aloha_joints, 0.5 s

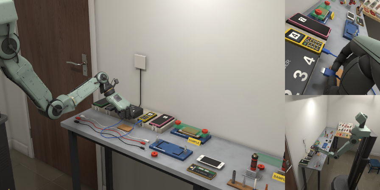R joints 16 24 80 -39 -95 91, 622 -288 846, 18 -9 -98, -33 -94 2, 4, tips 23 39 128, 24 70 130, 8 54 76, -14 52 67. Torso joints 653. Base. Camera -977 -1082 1728, 85 37 -38, 40 -92 0
[0.273, 0.427, 1.405, -0.680, -1.653, 1.583, 0.03, 0.023, 0.039, 0.128, 0.024, 0.070, 0.130, 0.008, 0.054, 0.076, -0.014, 0.052, 0.067, 0.653, 0.000, 0.000, 0.000]

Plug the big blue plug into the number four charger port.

[0.278, 0.476, 1.317, -0.667, -1.663, 1.575, 0.00, 0.023, 0.044, 0.127, 0.025, 0.065, 0.129, 0.008, 0.054, 0.076, -0.013, 0.051, 0.067, 0.653, 0.000, 0.000, 0.000]
